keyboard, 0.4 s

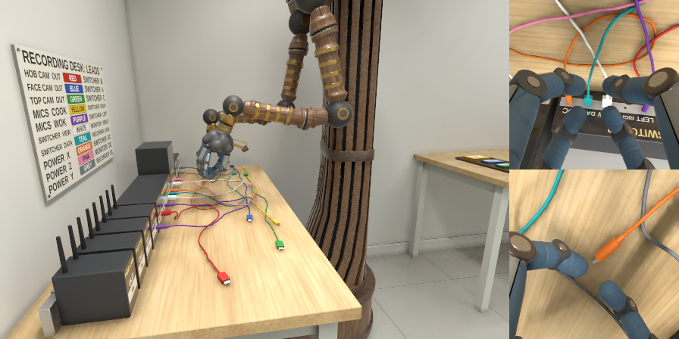R -225 400 1549, 0 100 0, -98 0 22, 24, tips 0 -22 163, 144 0 160, 0 22 163, -146 0 157. L -201 307 1176, -42 91 3, 75 37 -55, 33, tips 0 26 179, 26 0 179, 0 -26 178, -26 0 179. Base. Camera 436, -1 25 97, 100 3 0

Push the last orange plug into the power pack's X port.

R> a4 f30 s7 q1
